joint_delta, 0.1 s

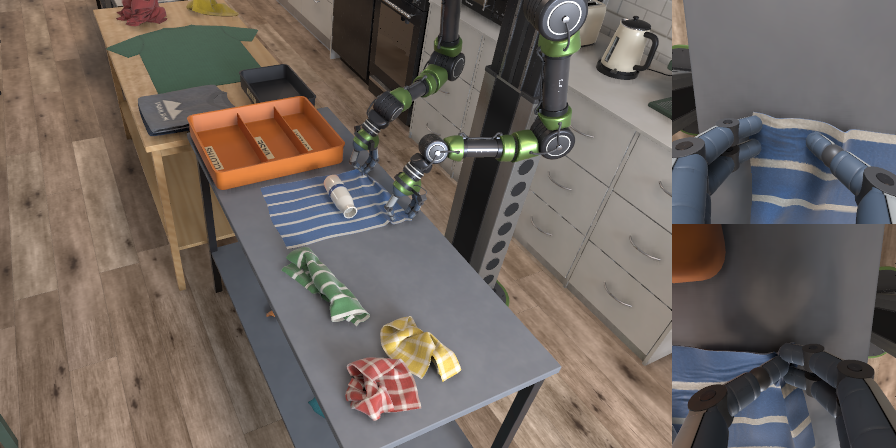R joints -25 -21 111 -19 -54 -150, 371 -117 15, 0 0 -100, -100 -2 0, 0, tips 0 -5 141, 12 5 144, -12 6 144. L joints -20 -23 113 -17 -53 -154, 369 143 17, 0 0 -100, 100 1 0, 39, tips 0 28 145, 12 -28 146, -12 -28 146. Torso joints 737. Base. Camera 1146 1202 1083, -35 -67 -65, -91 42 5

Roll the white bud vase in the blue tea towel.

R500500499500500500500t500516491i500487494m500487494 L500501499500499500507t500503500i500496500m500496500 B500500500
